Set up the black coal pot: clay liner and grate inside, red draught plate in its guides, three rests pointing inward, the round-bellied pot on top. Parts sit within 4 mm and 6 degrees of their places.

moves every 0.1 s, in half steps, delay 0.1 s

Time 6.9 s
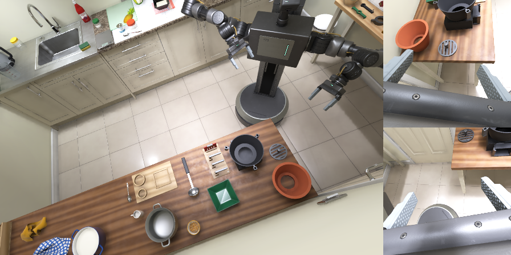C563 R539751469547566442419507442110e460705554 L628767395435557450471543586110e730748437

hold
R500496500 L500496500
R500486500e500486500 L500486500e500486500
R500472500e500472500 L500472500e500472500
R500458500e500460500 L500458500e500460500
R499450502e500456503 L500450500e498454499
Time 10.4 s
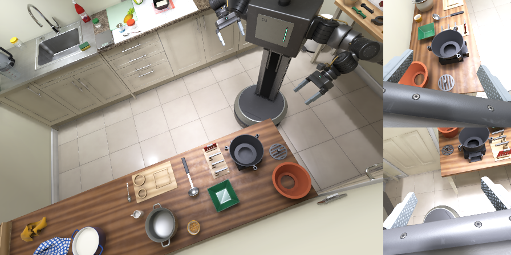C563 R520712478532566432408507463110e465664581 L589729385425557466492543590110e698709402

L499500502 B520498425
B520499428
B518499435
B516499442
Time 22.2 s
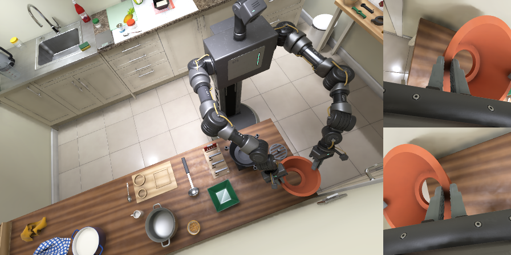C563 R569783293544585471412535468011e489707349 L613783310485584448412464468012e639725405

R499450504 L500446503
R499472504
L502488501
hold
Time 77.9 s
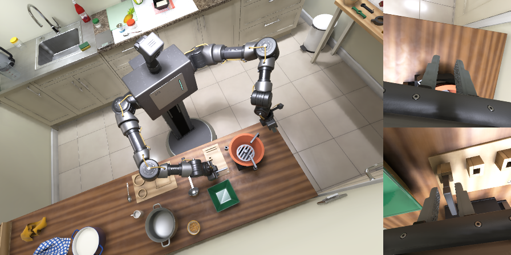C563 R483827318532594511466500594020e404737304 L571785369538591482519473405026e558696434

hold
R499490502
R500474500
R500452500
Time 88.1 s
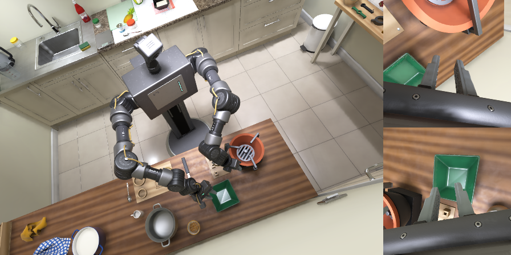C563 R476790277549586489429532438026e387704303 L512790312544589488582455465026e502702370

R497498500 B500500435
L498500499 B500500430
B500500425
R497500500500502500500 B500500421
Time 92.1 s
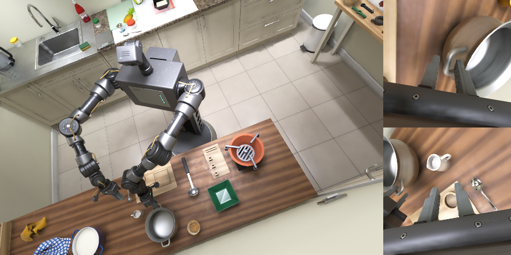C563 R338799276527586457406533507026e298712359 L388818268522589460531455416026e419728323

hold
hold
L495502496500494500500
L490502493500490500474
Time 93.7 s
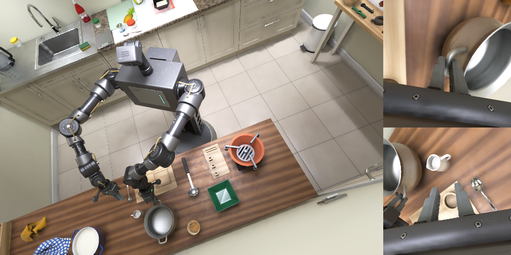C563 R338800276527586457406533507026e298712359 L389818274518588457522454414010e425725319

L551500559503544500500e583466471
L560500550501546498500e587472474
L565500539501546498500e600482478
L569500530500546500500e618502479
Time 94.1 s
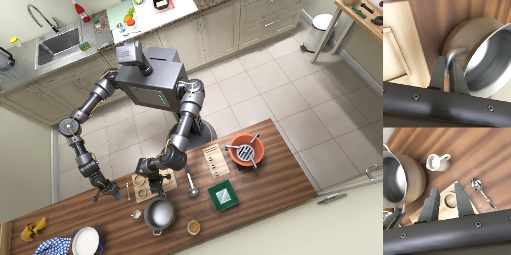C563 R337800276527586457406533507026e298712359 L398818285504589454493454411010e442718313

L569500517500548500500
L569500507502548501500
L567500496500546500500e640514507
L568500487500546500500e643518517
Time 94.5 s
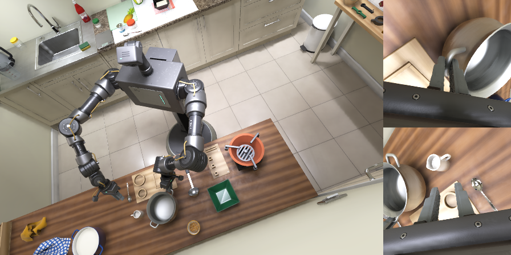C563 R338800276527586457406533507026e298712359 L410818290487589456463454419010e467718310

L565500478500546500500
L561500473500546500500
L556500466498548499500e599514530
R503500500 L551498460498548499500e582516530
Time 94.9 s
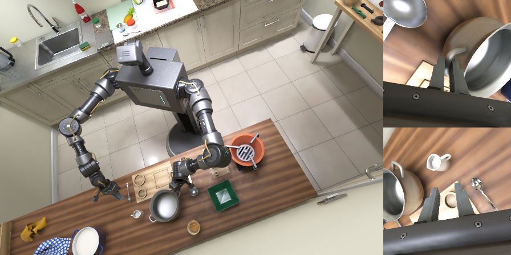C563 R338799276527586457406533507026e298712359 L422819287473589463438455436010e493720314

R527504497 L547498452498548499500
R556508494 L542498449498548499500
R576510493 L534498446497548500500
R585512492 L528498444497550500500
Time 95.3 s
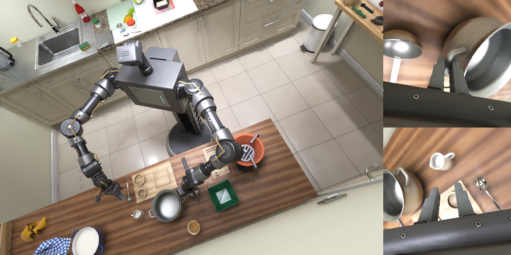C563 R342800275527586457406533507026e301713357 L431819279462589475420455461010e505722319

R586514493 L521498444498548499500
R583512491 L514498446498544499500e464506484
R583512491 L508498454498536499500e462508485
R583512491502500501500 L505498462498530499500e462510485
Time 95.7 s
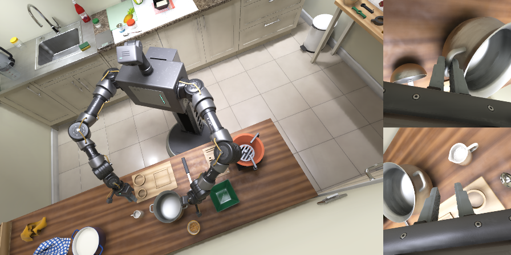C563 R359803273527586457406533507026e312716352 L435819268456589489412454490010e501722317

R576512493 L502498470497524500500e463502486
R561508494 L502498477497518500500e471500489
R534504497 L499498487e485502494
R512502501 L498498496498502499500
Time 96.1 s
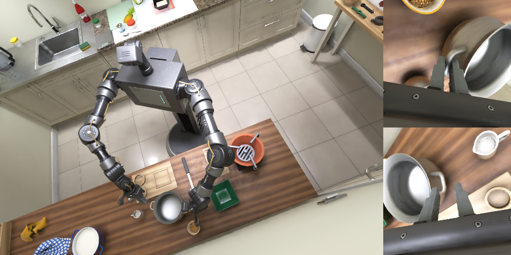C563 R374805271526587458406532508026e325719349 L436819262454589497411454506010e494723314

L498498499
hold
hold
hold
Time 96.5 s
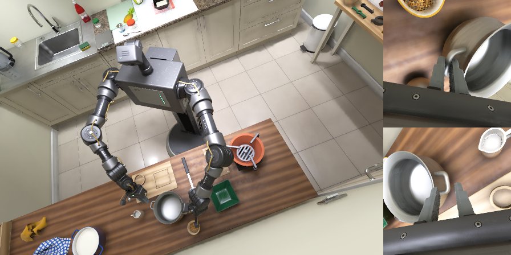C563 R376806272526587458406532508026e326719349 L436819262454589497411455507010e493724314

hold
R497498500
hold
hold
hold
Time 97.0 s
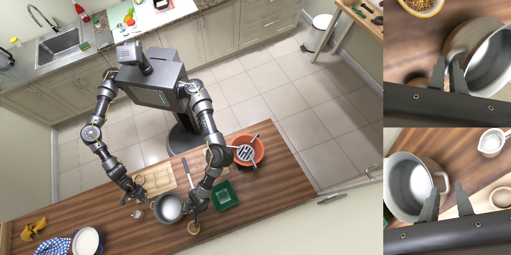C563 R376805271526587458406532508026e326719349 L436819261454589497411455507010e493724314

R508520499498504499500
R519542494498506499500
R523554489498506499500
R517548483500504500500
R511540481
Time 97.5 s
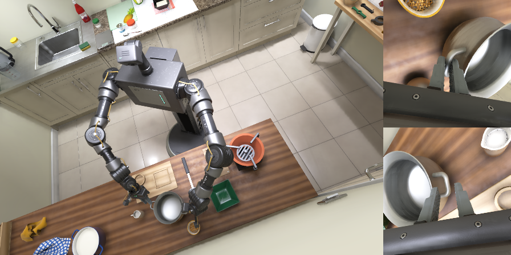C563 R378812270525586456406533510026e330725349 L436819261455589497411455507010e493724314

R509528484
R503516492
R501506498
hold
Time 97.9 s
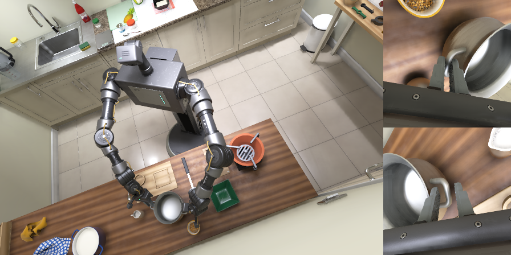C563 R380818267525587457406533511026e337732349 L436819261454589497411455507010e493724314

hold
hold
R499498502500500500474
hold
hold
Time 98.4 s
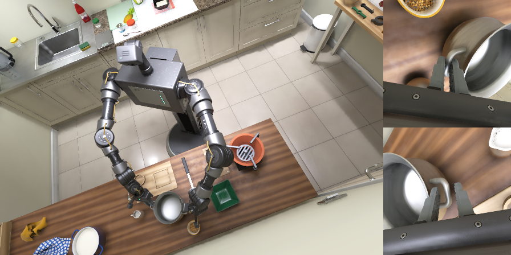C563 R380818267525586456406533511026e337732349 L436819261454589497411455507010e493724314

hold
hold
R500500500
R500488500 L499486502
R500470500 L499466502
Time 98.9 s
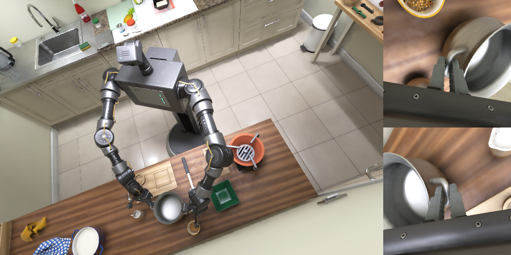C563 R380818267525586456406533511010e337732349 L436819261454589497411455507010e493724314

R498438499 L497436500
R499410502 L499408502
R500386503497502500500e478414499 L499384504
R500374503e482404504 L500372503
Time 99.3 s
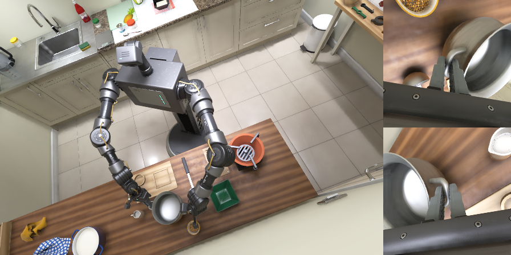C563 R380809267525587457406533511010e334724348 L436809261455589497411455507010e495717315

R499370502 L500370503
R499370502 L499370502
R499370509 L500374507
R499376519 L500378520
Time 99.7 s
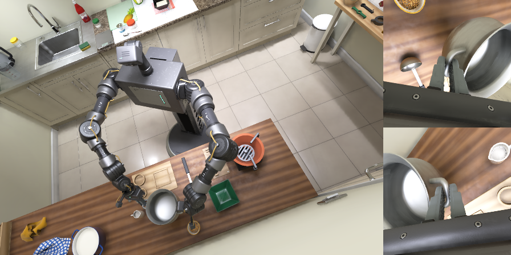C563 R380785267525586456406533511010e332707349 L436785261455589497411455507010e498703318

R500402534 L502406536e525442528
R499440549 L499442549
R497474545 L500476544
R498492523 L500492524
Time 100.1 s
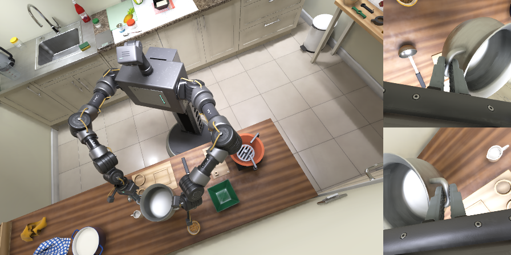C563 R380767273524586456406532511010e327693353 L436766267455589496411455508010e503692323

R499496504
L501500498
hold
hold
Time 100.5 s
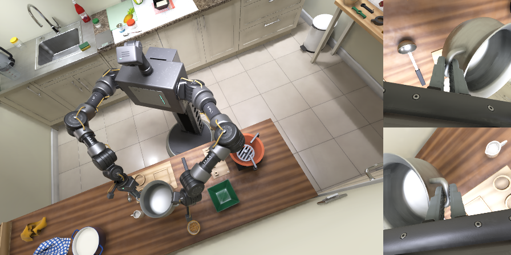C563 R380766275525587456406532511010e325692354 L436766270454589496411455507010e505692324

hold
R499494504 L501494506
R499496504 L499496504
R499496504 L499496504
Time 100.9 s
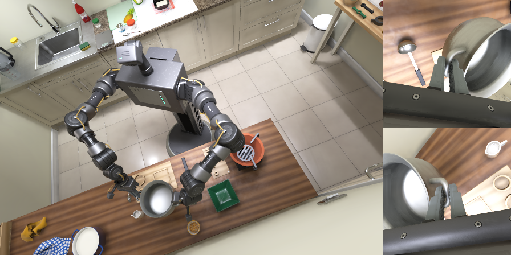C563 R380766276525586456406532511010e325692354 L436766270454589496411455507010e505692324

hold
hold
hold
B500500504
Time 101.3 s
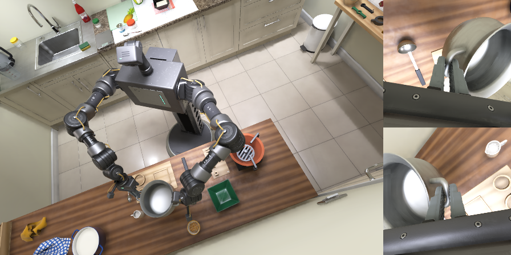C563 R380766276525586456406532511010e324692354 L436766270454589496411455507010e505692324

B500500513
B500500524
R506494502 L505496504 B500500534
R508494503 L508496503 B500500543
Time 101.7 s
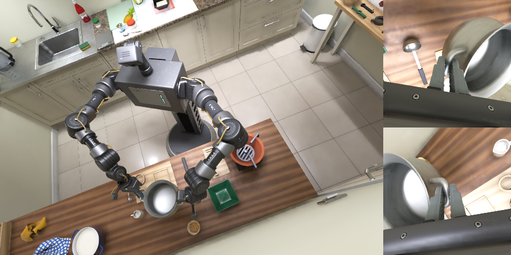C563 R388766275527586457406533507010e327692351 L443766272455589494411455503010e509692328

L506496505 B500500551
B500500559
R502494504 B500500565
B499500571
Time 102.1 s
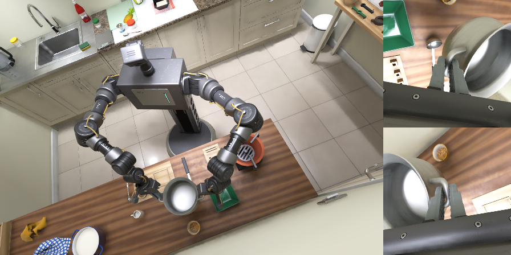C563 R415766274533586462406532491010e342692340 L471766280456589487412455489010e525692344

L502496504 B499500575
R502494504 B500500580
L501494506 B500500581
B500500582
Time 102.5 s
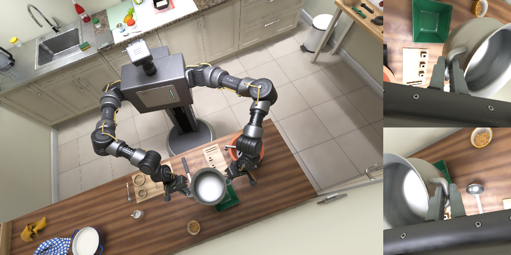C563 R453766280541587471410532470010e366692328 L506766299460589477416455469010e544692373

B500500581
B500500578
B499500575
B499500571
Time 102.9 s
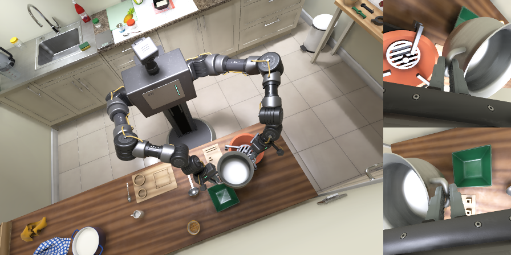C563 R490766296547587481420532450010e394692322 L537766326467589469426455450010e556692407

B500500564
B500500557
L494496498 B500500550
R494496498 B500500541
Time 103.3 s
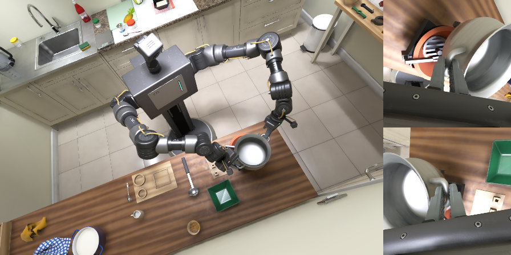C563 R516766314549587490431532436010e418692321 L556766353473589463437455437010e560692437

R494496498 B500500532
B500500521
L495496496 B500500511
R495496496
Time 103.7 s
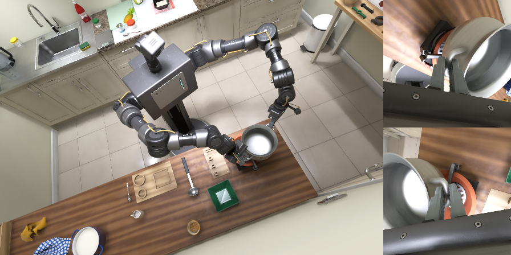C563 R526766324550586495436532430010e430692323 L563766366477589461442455432010e559692452

R495496496
hold
hold
hold
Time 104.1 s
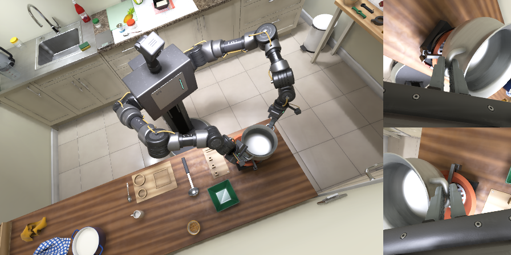C563 R526766323550586495436533430010e430692323 L563766365477589461442455432010e559692453

R481494509498508499500 L494494498500508500500
R465492512500516500500 L487492493500516500500
R453492518500522500500 L485490487500522500500
R450492521500526500500 L484492484500526500500
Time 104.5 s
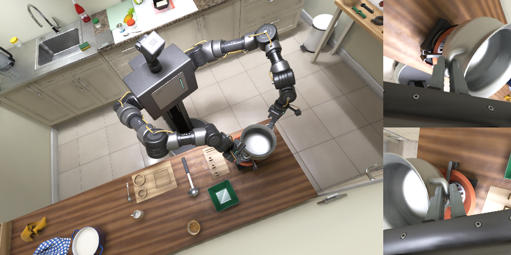C563 R523766324550586492433532433010e428690322 L562766364474589462439455435010e559691451

R453492528500528500500 L490494483500528500500
R457494528500530500500 L492494484498528499500
R461496531500530500500 L493496483498528499500
R459496530500530500500 L490496480499528502500e486506451
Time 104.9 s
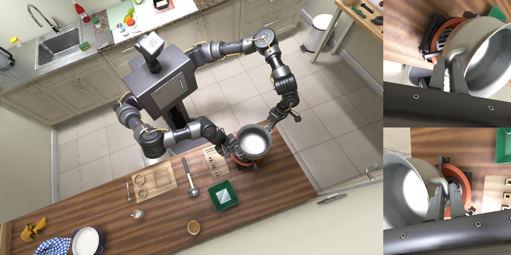C563 R513765330547586481420533449010e426687321 L560765360467589469426455450010e556690443

R459498530500528500500 L487498481499526502500
R461504526502524501500 L483504483500522500500
R469514522502518501500 L485514489500516500500
R479522515500512500500 L489520492500510500500
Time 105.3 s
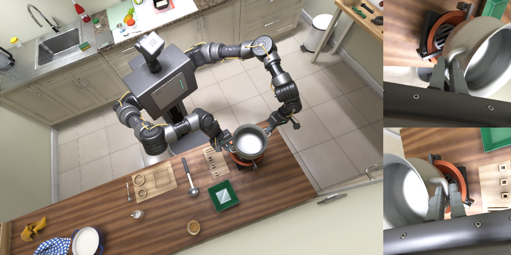C563 R506766335542586473412532465010e427685324 L558766357461589476418455464010e553690433

R489516509 L494516498
R495506504499502502500
L499496502
hold
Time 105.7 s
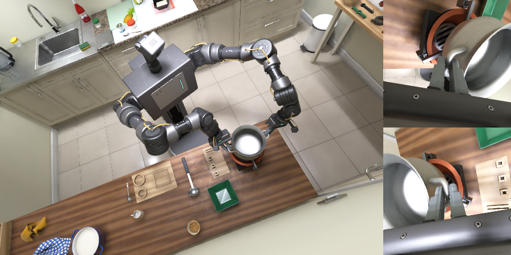C563 R505769336541587472411532468010e429686324 L557769356460589477417454467010e553692430

R496496502
hold
hold
R499500502 L501496498
hold
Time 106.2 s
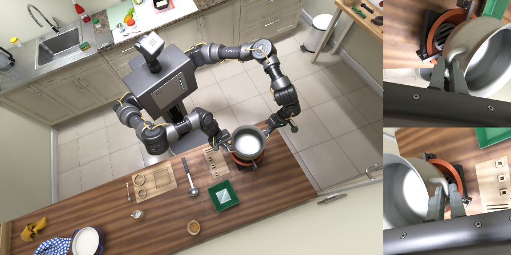C563 R504769336541587472411532468010e429686324 L557769356460589477417454467010e553692430

R499498502
L499494502
hold
hold
R498504503502500501500 L500504503
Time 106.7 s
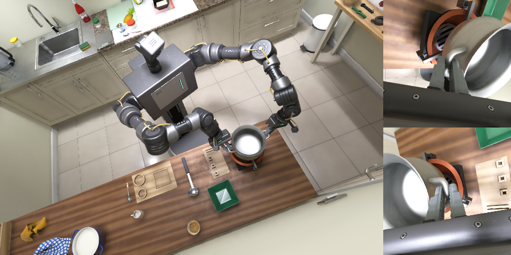C563 R505769336541587472411532468010e429687324 L557769356460589477417455467010e552692430

R499514504 L500512503
R499520504 L502518501502498501500
R499520502e506508502 L500516500
R497516500 L497514500
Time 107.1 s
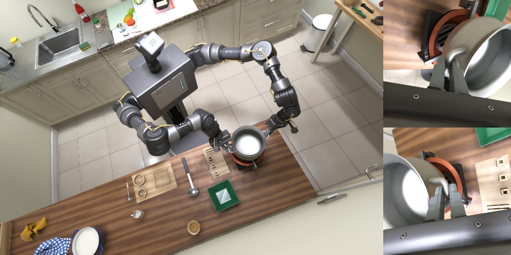C563 R505772337541587473411532469010e430688324 L557772356460589478417455467010e553694429

R496512502 L497512500499498502500
R498508503 L499508502
R498506503 L499506502
R499502502500500500500 L499502502
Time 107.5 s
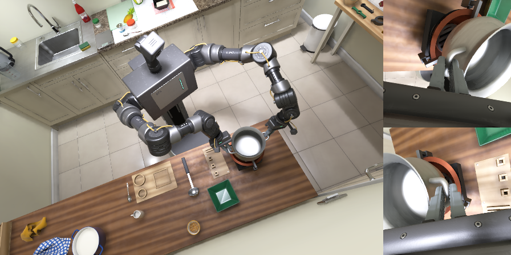C563 R505776336541587472411532469010e431690324 L557776356460589477417454467010e553696429

hold
hold
R497504500500500500515 L497502500500500500516
hold
hold
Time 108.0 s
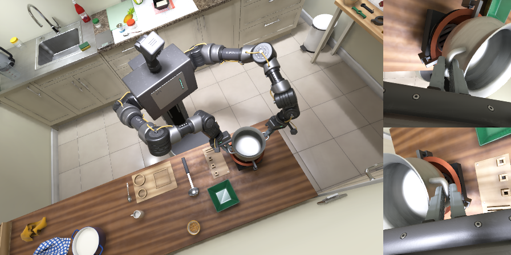C563 R505776337541587472411532469010e431690324 L557776356460589477418454467010e553696429

hold
L500500500
hold
hold
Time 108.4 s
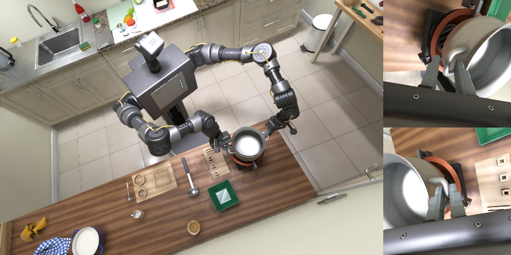C563 R505776337541587472411532469010e431691324 L557776356460589477418454467026e553696429

hold
R492486504 L505488504
R482462512 L514466508
R462438519500500500540 L528442520500500500540e494472505
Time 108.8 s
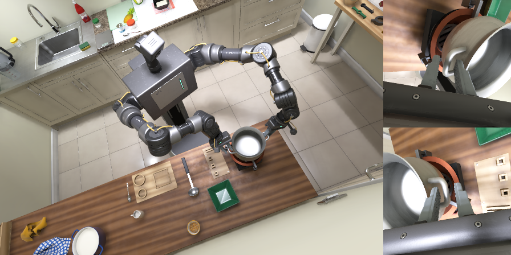C563 R504776337541587473411532468025e431690324 L557776356460589477418454467026e553696429

R439420523500500500540 L538422532501500498540e490460510
R420416522500500500530 L547414544500500500540e489458512
R411424517 L550418551500500500540e487458511
R415440513 L545434550500500500540e489462509
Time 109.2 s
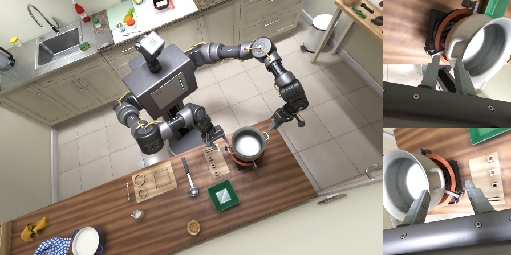C563 R494762341541587472411532468068e423679323 L565762362460589477418454467026e552689431

R434458507e448448497 L535454540501500498540e491472506
R456474503e464458506 L523474526500500500539
L511490513
R494498501
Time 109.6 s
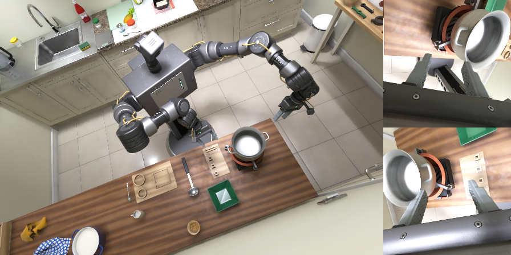C563 R480752343541587472411532468069e412668322 L572752370460589477418454467060e550684433

hold
hold
hold
hold
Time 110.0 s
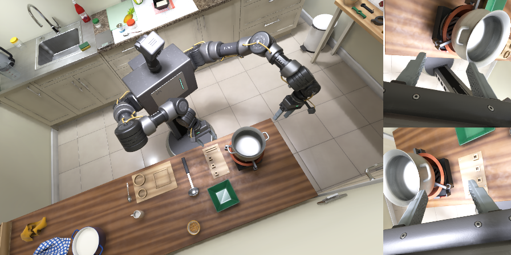C563 R480752343541587473411532468069e411668323 L573752370460589477418454467070e550683433

hold
hold
hold
hold
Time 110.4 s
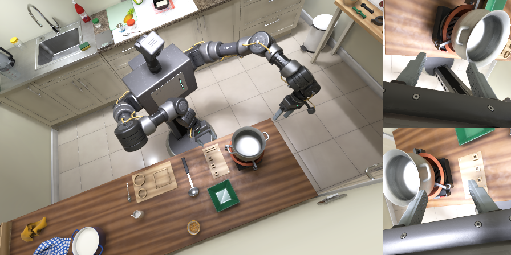C563 R480752343541587473411532468069e412668323 L572751371460589477418454467070e550683433

hold
R500500500 L500500500
hold
hold
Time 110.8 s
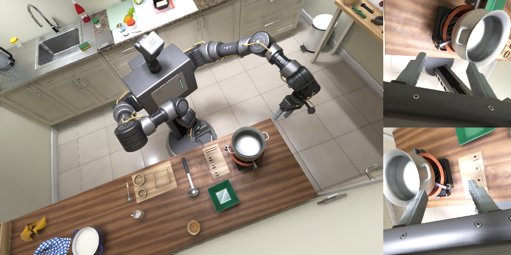C563 R480752343541587473411532468069e412668323 L572752370460589477418454467070e550683433

hold
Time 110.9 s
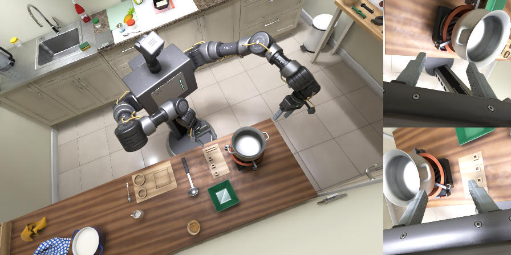C563 R480752343541587473411532468069e412668323 L572752370460589477418454467070e550683433

L500500500
done
